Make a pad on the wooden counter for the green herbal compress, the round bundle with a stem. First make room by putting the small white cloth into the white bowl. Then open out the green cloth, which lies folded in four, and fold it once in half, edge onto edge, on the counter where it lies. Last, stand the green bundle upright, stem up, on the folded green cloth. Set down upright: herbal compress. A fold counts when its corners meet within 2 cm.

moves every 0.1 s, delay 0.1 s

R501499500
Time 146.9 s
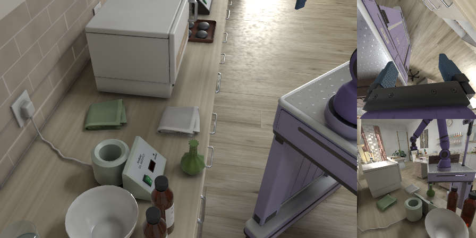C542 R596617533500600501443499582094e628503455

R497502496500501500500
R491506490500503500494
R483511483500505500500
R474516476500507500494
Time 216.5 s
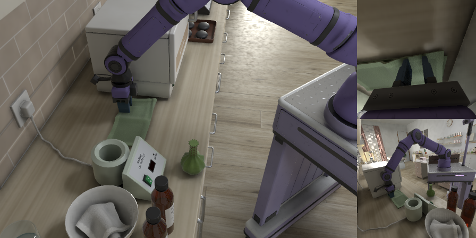C542 R453689478500600500511500599026e532571463

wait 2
R502499499500499500495
R503499499500499500490
R502499500500500500500
R500499500500501500496
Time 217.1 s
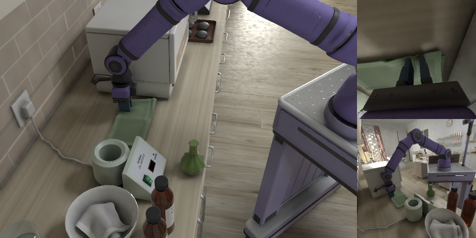C542 R454689477500600500510500599016e532570463

R501499500
R502499500500500500496
hold
R501499500500500500495
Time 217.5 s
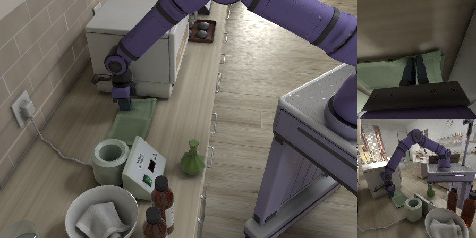C542 R454689477500600500511500599008e532571463

hold
R502499500e501500503
Re501500503
hold
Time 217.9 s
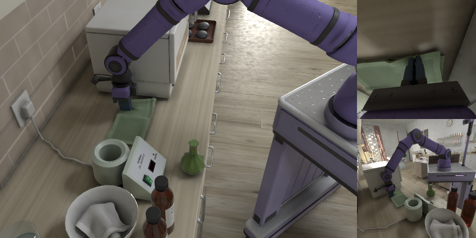C542 R454689477500600500511500599004e532571463

hold
R506493499
R510488498
R512485498
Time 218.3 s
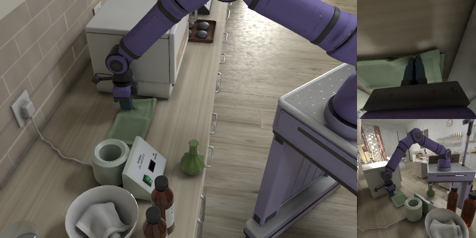C542 R455688477500600500511500599004e533569463

R512486498
R508492499500501500500
R504500500500502500500
R500506501500502500500
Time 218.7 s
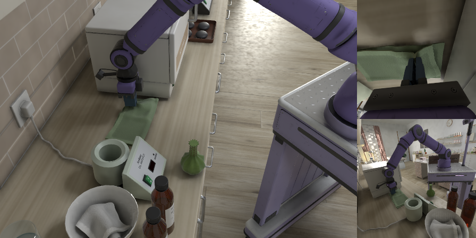C542 R459684477500600500512500599004e536563463

R498508501
R497507501500501500500
R497506501500501500522
R499504500
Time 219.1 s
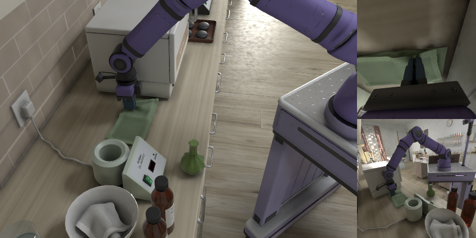C542 R457688477500600500514500599006e534567463

hold
R501498500
R501496500
R501489499
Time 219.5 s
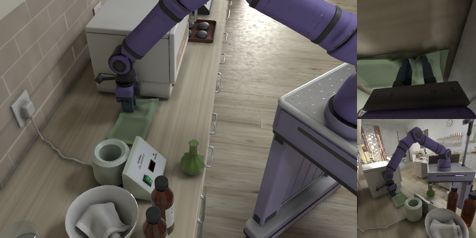C542 R457689477500600500514500599026e533568463

R502481497
R506472493500500501503
R511468487500500500507
R520470477
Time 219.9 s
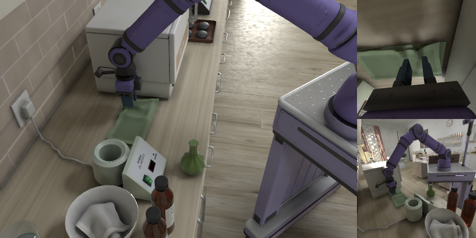C542 R458680475500600500514500599026e536562462

R529477469500501500512
R534480466
R535479465500501500517
R534479465500501500500
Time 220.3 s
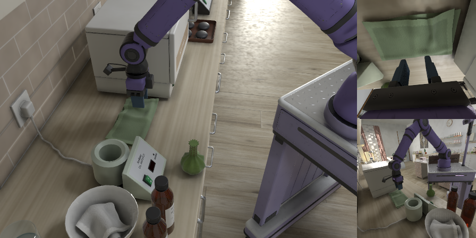C542 R470670461500600500515500599043e544548454

R534479465500501500505
R533480466500501500500e523474483
R531482468500501499500e522477485
R524486476500501499500
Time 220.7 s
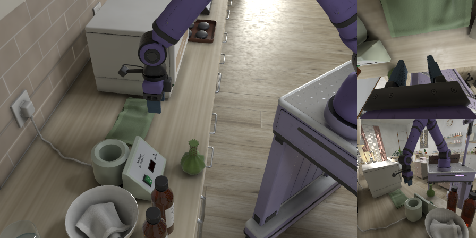C542 R484661446499600500517500599048e554535445

R516490484
R509494491
R504497497500500500503
hold
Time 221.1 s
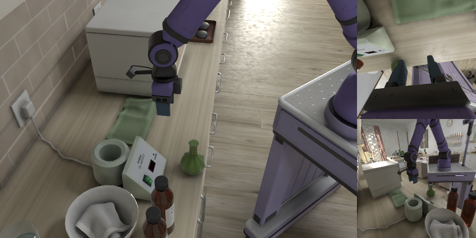C542 R490658439500600500517500599048e560529441

hold
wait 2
R495502505
R489507511500501500505
R482513518
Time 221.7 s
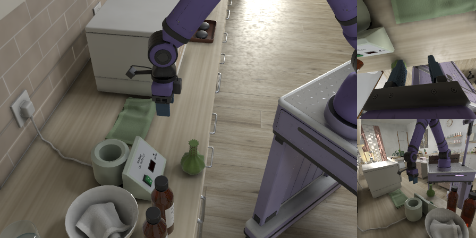C542 R489658440500600500517500599051e559530441

R475517522500501500504
R471520526
R470521528500501501504
R469522529
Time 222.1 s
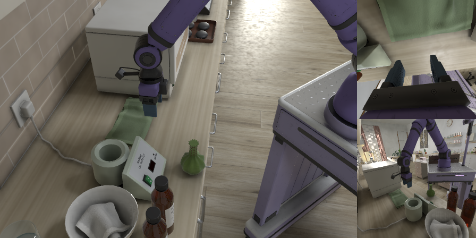C542 R478666450501600500519500598060e550539446

R469522529500501501504
R469521528
R470520527500501500503
R475518522
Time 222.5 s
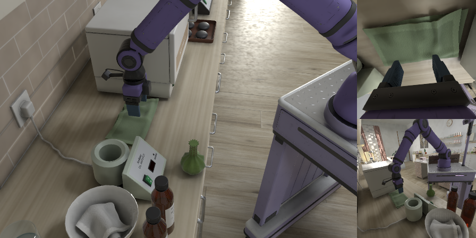C542 R464677463500600500520500598068e540553453

R481516517
R489514510
R495513505
R499513502
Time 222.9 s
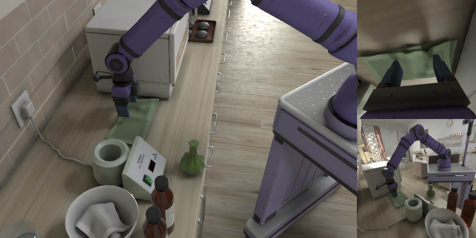C542 R456685471501600500521500598071e534565458

R501512500
R502506499
R503500499500500501508
R502499500
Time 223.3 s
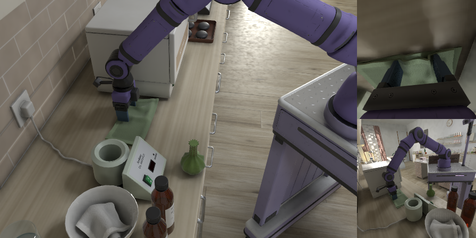C542 R455690472500600500521500598071e532569458

R501499501500500500511
R501499502
R502499501500500500507
R502499502
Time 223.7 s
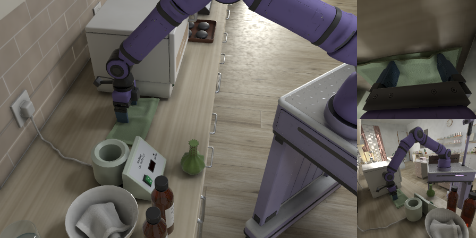C542 R455690472500600500521500598087e532568459

R501499502
R501499501
R502498500
R503490500
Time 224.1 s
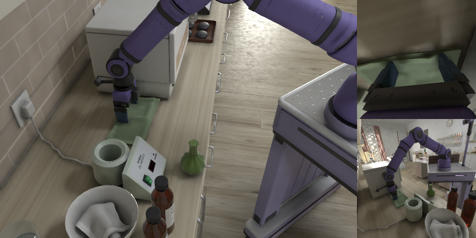C542 R455690473500600500521500598094e532568459

R503481499500500500497
R505471496
R510466491500500500489
R520468483e518468493
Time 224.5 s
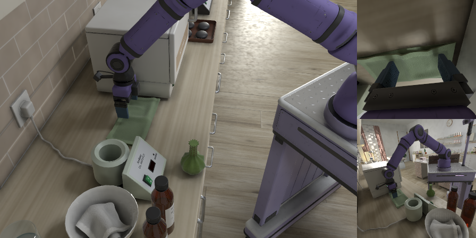C542 R456683472500600500521500598091e535563458

R529474474500499500490
R534478469
R536479467500499500490
R537479468500499500500
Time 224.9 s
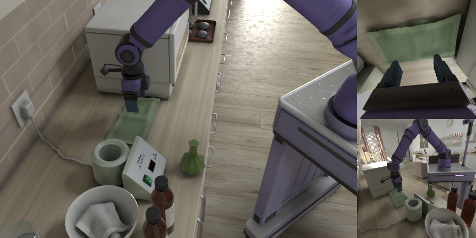C542 R467671461500600500520500598073e543548453

R536479468500499500491
R534480469
R533481470500499499496
R526486477
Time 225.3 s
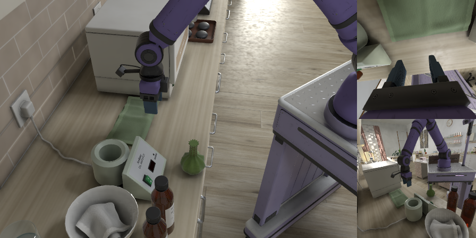C542 R482662447499600500519500598054e554535444

R517490485
R509495493
hold
R501499500
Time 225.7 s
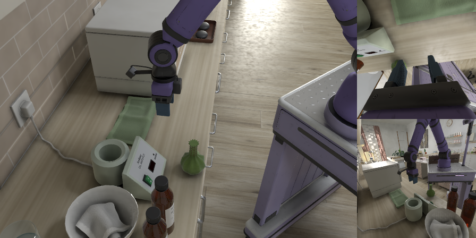C542 R490658440500600500518500598050e560529440

hold
R502498499
R507499493
R514499486
R523499476
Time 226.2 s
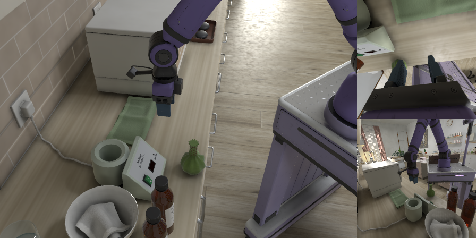C542 R491658438500600500518500598050e560529440

R531499468
R535498462
R535498462
R535499463
